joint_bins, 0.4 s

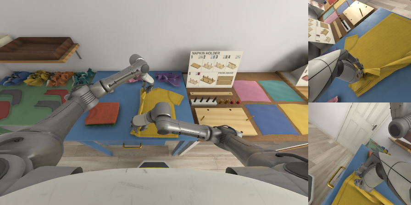R joints 29 24 -66 128 41 -65 -3, 359 96 845, 0 14 -99, -1 99 14, 11, tips 16 36 133, 25 63 138, 6 63 135, -11 64 131. L joints 55 26 -51 84 68 -84 -32, 657 67 870, 0 34 -94, -1 94 34, 0, tips 20 -55 130, 28 -63 136, 5 -57 134, -12 -54 131. Torso joints 761. Base. Head 0 54. Camera 129 0 1450, 58 0 -81, 0 -100 0

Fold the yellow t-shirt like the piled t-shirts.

137 122 128 128 129 113 139 40 128 127 128 128 128 126 128 130 128 128 130 128 134 116 119 118 120 126 135 0 128 128 128 128 128 128 128 128 128 128 128 128 128 128 128 128 128 128
